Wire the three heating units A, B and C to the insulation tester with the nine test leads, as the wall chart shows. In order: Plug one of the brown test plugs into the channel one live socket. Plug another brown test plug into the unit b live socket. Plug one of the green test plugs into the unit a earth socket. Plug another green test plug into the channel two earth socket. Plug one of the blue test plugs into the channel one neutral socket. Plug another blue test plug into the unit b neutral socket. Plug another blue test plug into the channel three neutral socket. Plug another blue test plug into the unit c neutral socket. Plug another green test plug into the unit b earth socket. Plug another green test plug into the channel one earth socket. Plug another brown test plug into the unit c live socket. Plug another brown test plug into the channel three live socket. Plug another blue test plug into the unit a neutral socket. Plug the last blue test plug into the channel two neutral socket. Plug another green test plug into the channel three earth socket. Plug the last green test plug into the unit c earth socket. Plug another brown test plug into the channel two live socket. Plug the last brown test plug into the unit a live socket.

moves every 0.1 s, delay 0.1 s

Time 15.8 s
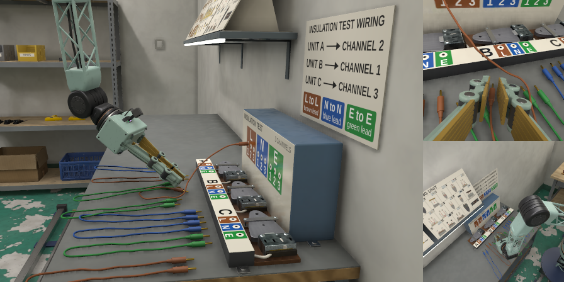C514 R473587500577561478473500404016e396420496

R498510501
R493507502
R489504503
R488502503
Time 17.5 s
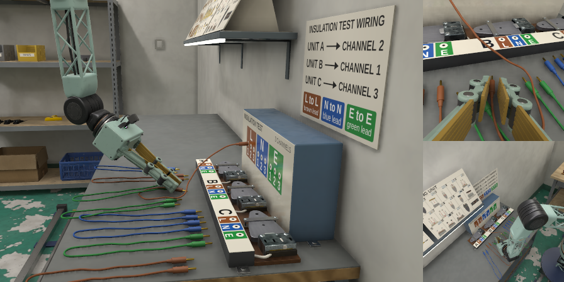C514 R470591501577560479473501404017e395424499

hold
hold
R499503501
R498503501499500501482
hold
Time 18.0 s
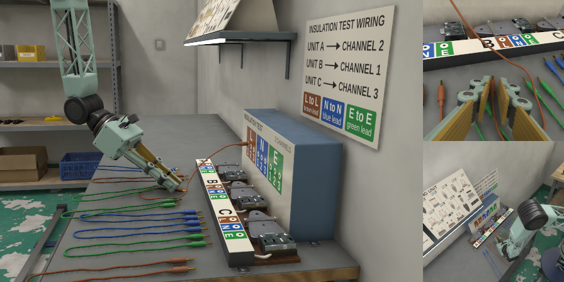C514 R470591501577560479473501404017e395424500

R498503501
hold
hold
hold
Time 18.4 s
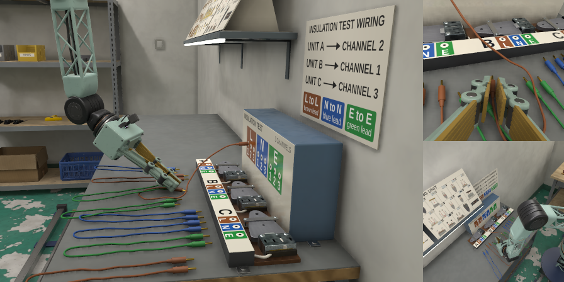C514 R470591501577560478473500404011e395424500

R498492500501500500500
R498482499504502500500
R499473496514509499500
R500472494525517498500
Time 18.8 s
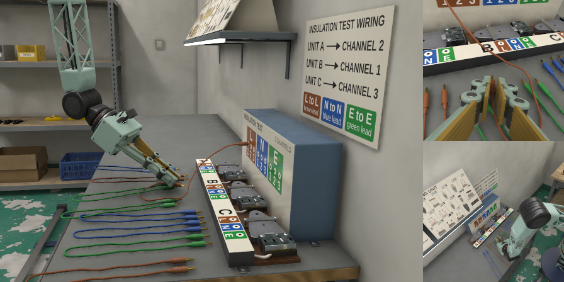C514 R469586501577561480470506405011e394420498

R500475492531522497500
R500479493532523497500
R500482493531524497500
R499482494531525498500
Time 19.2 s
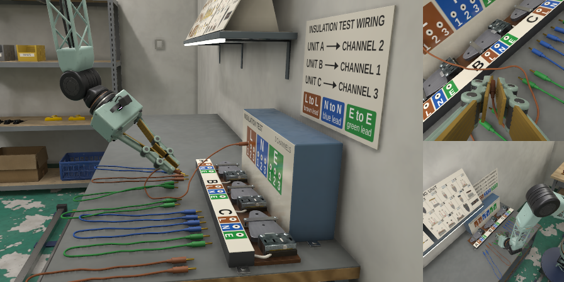C514 R469575498574566485444548432011e394406488

R499483494531526499500
R500484494531526500500
R502484493531527500500
R504486493531528500500
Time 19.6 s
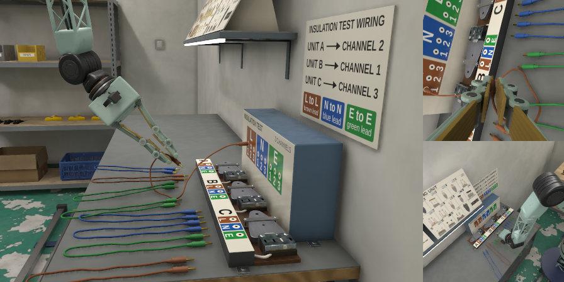C514 R469568495570571489429569487011e393396478

R507488494530528501500
R511490494530528501500
R514490493530529501500
R515492493530530502500
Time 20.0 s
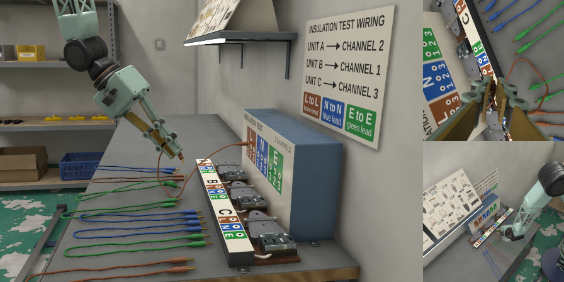C514 R472563493566575494436560548011e396388468

R516492493530531503500
R517492494529532504500
R518492494528533504500
R519493495527533504500
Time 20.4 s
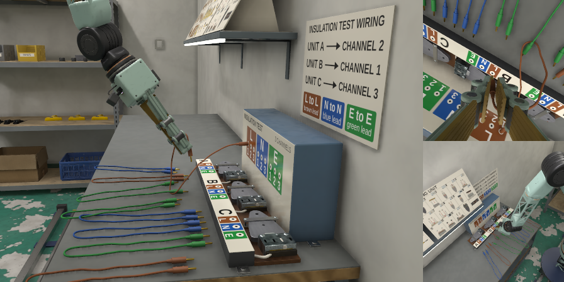C514 R479559490560580498470525592011e400383458

R522500496524529503500
R527512499518521502500
R530524501511513502500
R528530503
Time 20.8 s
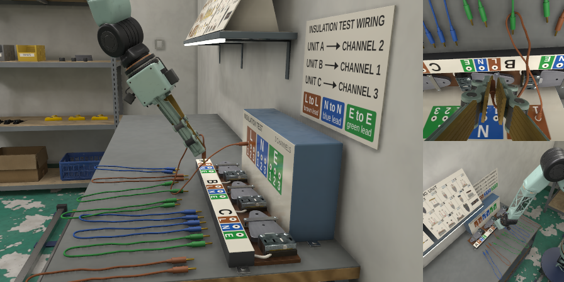C514 R490562489555583501508494599011e408383452

R521528503
R513524503
R506517501
R502508501
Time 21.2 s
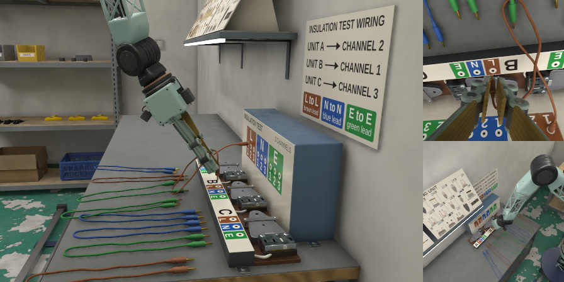C514 R498574490555584501511492599011e418393456

R500502500
R500500500500500500500
R500500500
R500501500
R500502500501500501500
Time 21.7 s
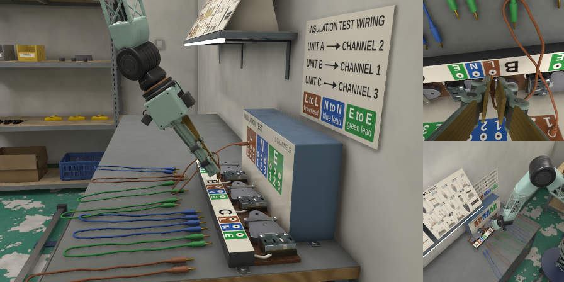C514 R498575490555583501510491599011e420395457

R501505501
R500507500
R500509500
R500509500500500500500
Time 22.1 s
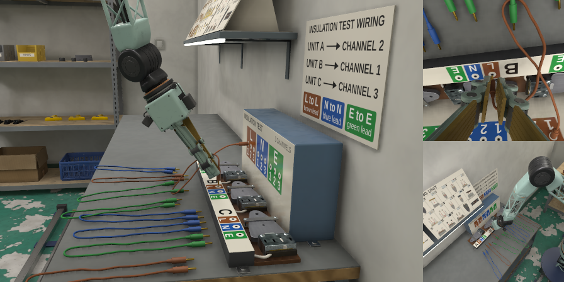C514 R498577490554584502511491599011e421396457

R500511500
R501514500
R501515500
R501516501
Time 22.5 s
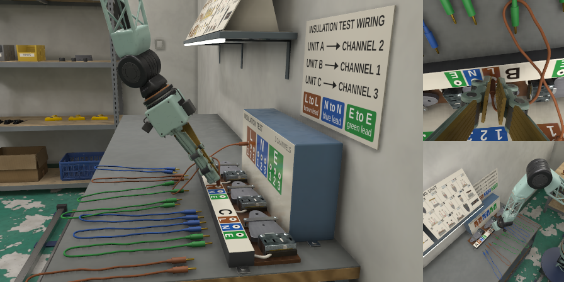C514 R499580490555583502511491599011e422399459

R502516501
R502513500
R501510500
R500503500
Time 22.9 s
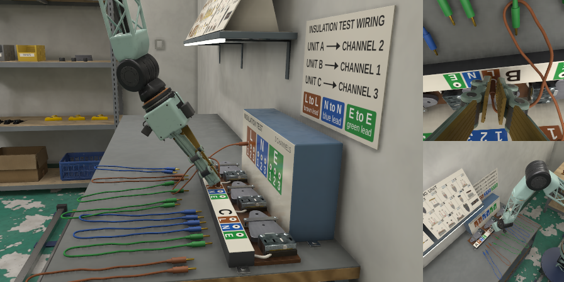C514 R499582490556583501511491599011e423401461

R499498500
hold
hold
R499498501500500499510
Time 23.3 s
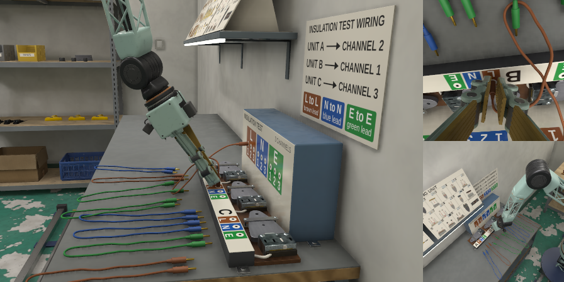C514 R499582490554584502511491599011e423400459

hold
hold
hold
hold
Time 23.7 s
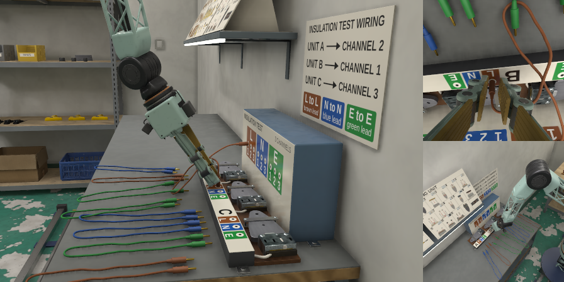C514 R498581490554584502511491599021e423400460

R495494499
R489486499
R481474498
R475468497
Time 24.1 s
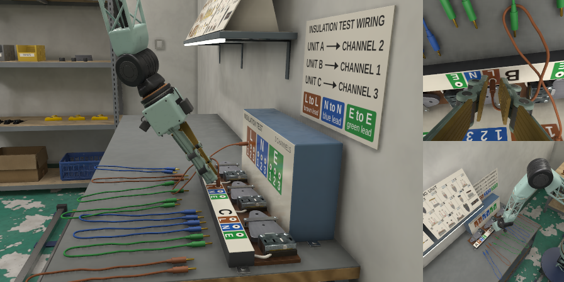C514 R496578490554584502511491599021e420397459

R470465496495493500500
R467468496489484498500
R472482496482474497500
R478498499476466495500
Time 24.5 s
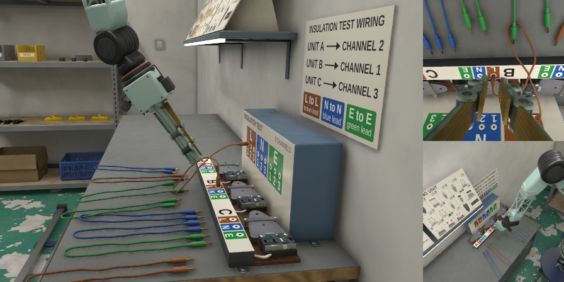C514 R484564488556583503499498600021e407384454

R484507501472462495500
R483507502471462494500
R484505501471463494500
R485506502470463493500
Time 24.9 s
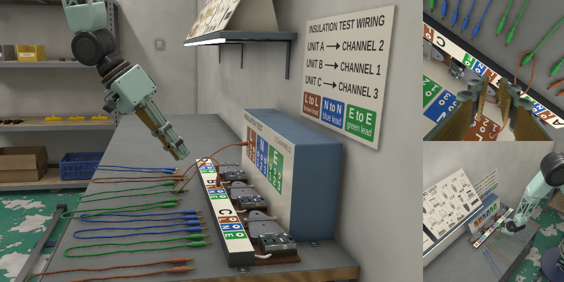C514 R475564488561579503449536578021e402384459

R485505502470464493500
R485504504470465494500
R485504504469466494500
R485504505468466493500
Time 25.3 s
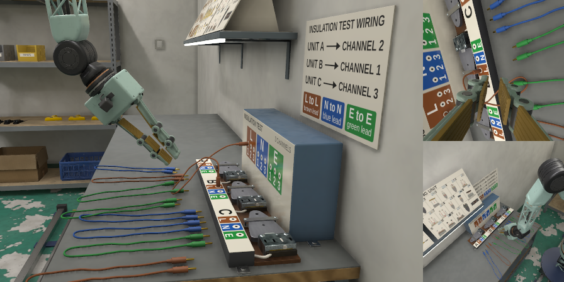C514 R469566489567574504426565517021e398387466

R485504506468467493500
R485504506468468493500
R485504507469470493500
R485504507468470493500
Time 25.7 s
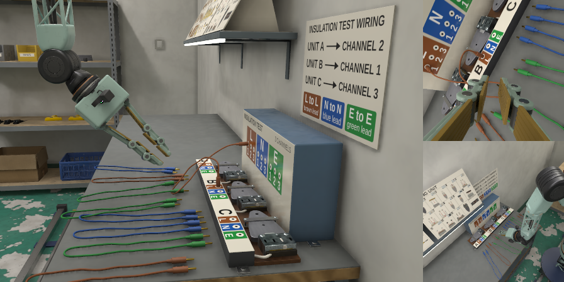C514 R462567492572569505442564449021e393392474

R486507507467470493500
R488510508466471492500
R497520509469473493500
R508531508473478494500
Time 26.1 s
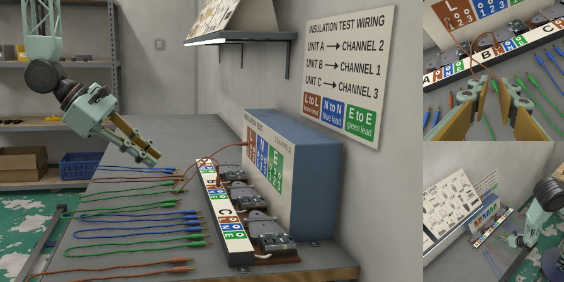C514 R456570495577564506482530406021e388399484

R514533504481485496500
R512525503490492498500
R508513500497496499500
R503506500
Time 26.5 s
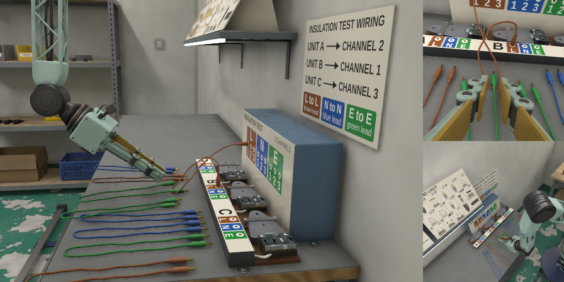C514 R460583497580560506507500400021e393414493

R500501500
hold
R501500500500500500496
R506500500500499500500
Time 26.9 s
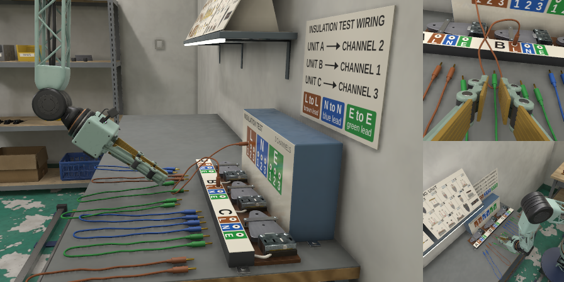C514 R461584497580560507509500400021e395415494

R514502499500496500500
R520507499500494500500
R520512499500494500500
R515515500500495500500
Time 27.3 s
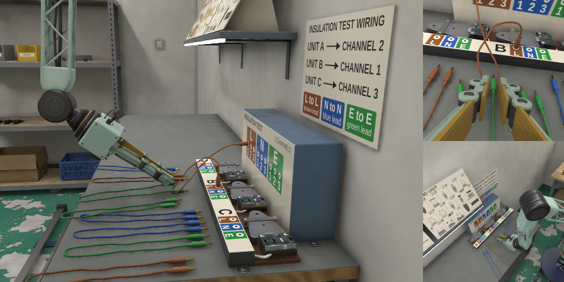C514 R466585497579560510513500401017e401417491

R508515500
R502510500501499500500
hold
R500504500500500501492
